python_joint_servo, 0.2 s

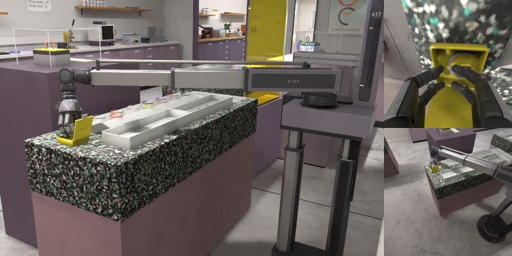R joints 59 286 317 17 -95 120, 664 -869 888, 20 23 -95, -98 0 -21, 14, tips 18 -14 147, 18 15 147, -18 14 146, -18 -14 146. Torso joints 792. Camera 1700 317 1362, -83 -48 -28, -51 86 1
arm.servo_j([1.024, 0.286, 0.317, 0.298, -1.662, 2.102])
arm.gripper.move(0.014)
arm.move_thumb(0.018, -0.014, 0.147)
arm.move_index(0.018, 0.015, 0.147)
arm.move_middle(-0.018, 0.014, 0.146)
arm.move_ring(-0.018, -0.014, 0.146)
torso.move(0.792)

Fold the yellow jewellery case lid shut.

arm.servo_j([1.026, 0.286, 0.318, 0.308, -1.665, 2.101])
arm.gripper.move(0.013)
arm.move_index(0.018, 0.015, 0.146)
arm.move_middle(-0.018, 0.013, 0.146)
torso.move(0.820)
